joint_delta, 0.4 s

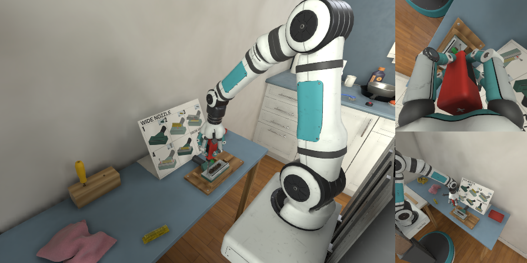R joints 18 14 125 1 41 -4, 459 -127 195, 1 0 -100, 97 -24 1, 39, tips 0 -30 145, 27 -9 144, 15 22 144, -16 22 144, -25 -9 144. Torso joints 685. Base. Camera 49 496 753, 52 -67 -53, -75 -65 8

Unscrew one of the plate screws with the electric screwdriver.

R499505503500493501485t500521489i473509484m492475486r510479488l525505486 B500500500
